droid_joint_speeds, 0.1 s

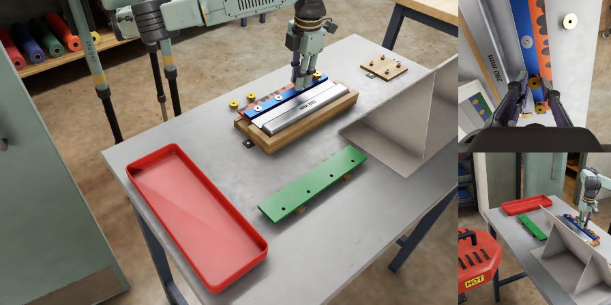R joints 5 113 -86 67 -70 102 -25, 733 311 74, 1 0 -100, -100 0 -1, 24. Torso joints 568. Base. Camera 1336 -186 603, -62 30 -73, 45 89 -1

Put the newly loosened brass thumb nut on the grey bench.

[-0.04, -0.07, 0.09, -0.05, -0.10, 0.11, -1.21, 0.88, 0.000, 0.000, 0.000, 0.00]
